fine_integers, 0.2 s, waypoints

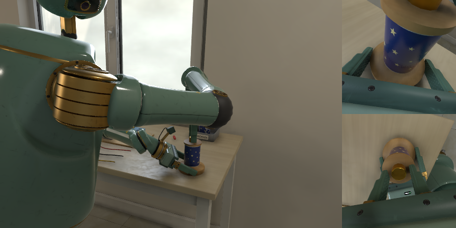R 535 46 132, 2 -1 -100, -43 -90 0, 40. L 533 47 18, 81 -34 -48, -39 -92 -1, 98. Base. Camera 8 -725 477, 47 84 -27, 88 -48 3
53477,4604,13184,30583,-6924,268,3957,53278,4681,1783,24917,-5103,14798,9802,0,0,0

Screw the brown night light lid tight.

53442,4547,13127,31350,334,319,3957,53294,4633,1752,24915,-5114,14768,8803,8,-21,-4
